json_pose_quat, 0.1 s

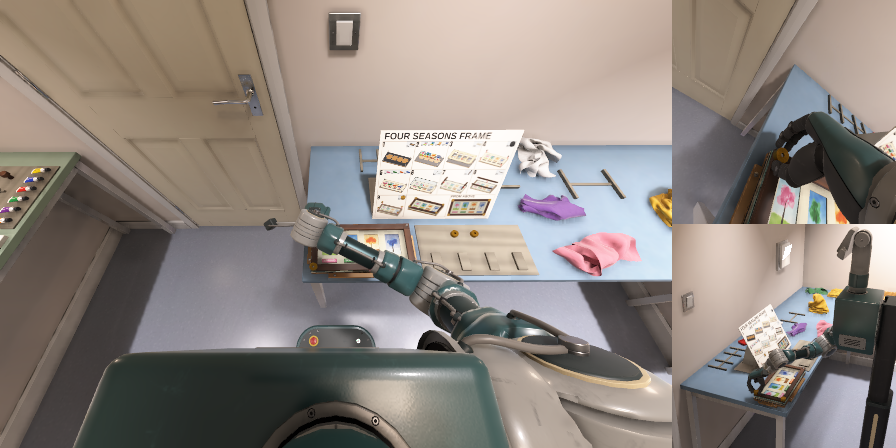R 461 74 834, 1 1 -100, 100 -4 1, 20, tips 16 30 124, 24 64 125, 6 66 125, -10 43 56, -22 42 51. Base. Head 0 62. Camera 117 -1 1495, 47 0 -88, 0 -100 0
{"arm": {"position": [0.461, 0.074, 0.834], "rotation": [0.001, 0.721, 0.693, 0.006], "gripper": 0.020, "thumb": [0.016, 0.030, 0.124], "index": [0.024, 0.064, 0.125], "middle": [0.006, 0.066, 0.125], "ring": [-0.010, 0.043, 0.056], "little": [-0.022, 0.042, 0.051]}, "base": [0.000, 0.000, 0.000], "head": [0.001, 1.081]}

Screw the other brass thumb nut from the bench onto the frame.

{"arm": {"position": [0.460, 0.072, 0.834], "rotation": [0.003, 0.547, 0.837, 0.004], "gripper": 0.026, "thumb": [0.016, 0.028, 0.124], "index": [0.024, 0.067, 0.125], "middle": [0.006, 0.068, 0.125], "little": [-0.021, 0.042, 0.051]}}
